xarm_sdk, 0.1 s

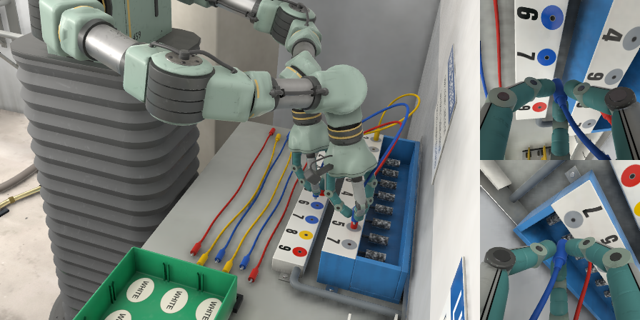R 648 -205 170, 27 -2 -96, -41 90 -13, 12, tips 0 -13 146, 13 8 147, -13 5 146. L 552 -87 125, 26 -9 -96, 74 65 14, 12, tips 0 14 146, 13 -7 146, -12 -6 146. Base. Camera 675 -996 730, -27 81 -52, 94 33 4
right.set_servo_cartesian([648.3, -204.6, 169.7, -172.1, 13.7, -153.9])
right.set_gripper_position(71)
right.move_thumb(0.0, -13.1, 145.7)
right.move_index(12.9, 7.5, 146.9)
right.move_middle(-12.6, 5.4, 146.2)
left.set_servo_cartesian([552.3, -86.8, 125.4, 172.0, 13.6, 129.5])
left.set_gripper_position(71)
left.move_thumb(0.0, 13.6, 145.9)
left.move_index(12.6, -7.1, 146.1)
left.move_middle(-12.2, -6.4, 146.0)
base.move(0.0, 0.0, 0.0)

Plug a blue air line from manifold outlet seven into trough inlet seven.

right.set_servo_cartesian([647.1, -204.0, 139.9, -172.1, 13.8, -153.9])
right.set_gripper_position(0)
right.move_thumb(0.0, -12.1, 145.3)
right.move_index(9.6, 5.3, 145.5)
right.move_middle(-9.7, 4.1, 144.5)
left.set_servo_cartesian([550.9, -87.8, 88.8, 171.9, 13.7, 129.3])
left.set_gripper_position(0)
left.move_thumb(0.0, 12.3, 145.5)
left.move_index(10.2, -6.1, 145.5)
left.move_middle(-11.1, -6.0, 145.6)
base.move(0.3, 0.0, 0.0)
